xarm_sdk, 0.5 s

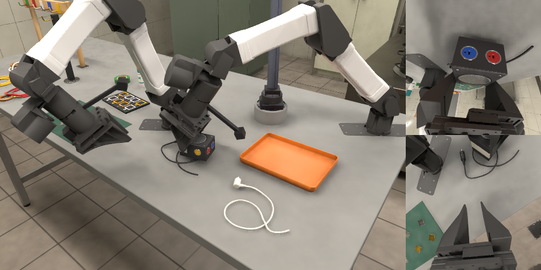R 245 -378 77, -29 44 -85, 86 51 -4, 31. L 209 -224 34, -17 -51 -84, 94 -33 2, 60. Camera 898 -97 488, -84 -11 -52, -11 99 -4
right.set_servo_cartesian([245.0, -377.6, 77.3, -177.6, -32.0, 119.1])
right.set_gripper_position(351)
left.set_servo_cartesian([208.8, -224.5, 34.0, 178.9, 32.5, 69.8])
left.set_gripper_position(680)

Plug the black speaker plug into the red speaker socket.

right.set_servo_cartesian([237.6, -371.0, 72.5, -176.9, -33.5, 118.4])
left.set_servo_cartesian([220.4, -216.2, 54.7, 188.4, 38.0, 81.4])
left.set_gripper_position(567)
